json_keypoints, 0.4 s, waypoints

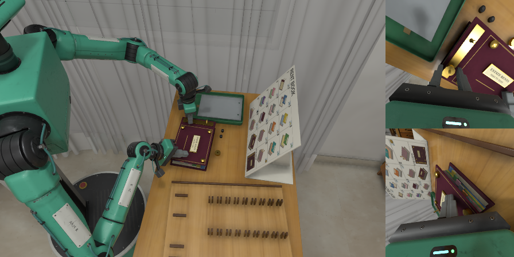R 524 -110 64, 82 12 -57, -56 -9 -82, 0. L 586 68 73, 2 0 -100, -4 -100 0, 33. Base. Camera 436 -737 1014, 12 61 -78, 97 -23 -3
{"right": {"points": [426.0, -124.5, 132.5, 529.4, -109.2, 72.7, 518.2, -111.0, 56.2]}, "left": {"points": [583.5, 68.7, 193.4, 584.5, 41.8, 73.5, 586.5, 94.8, 73.4]}, "base": [0.0, 0.0, 0.000]}

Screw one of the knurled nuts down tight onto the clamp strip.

{"right": {"points": [426.5, -124.2, 130.3, 529.6, -109.2, 69.8, 518.3, -111.1, 53.4]}, "left": {"points": [583.6, 67.9, 191.9, 606.7, 51.9, 72.3, 563.7, 82.8, 71.6]}, "base": [-0.1, 0.1, 0.000]}
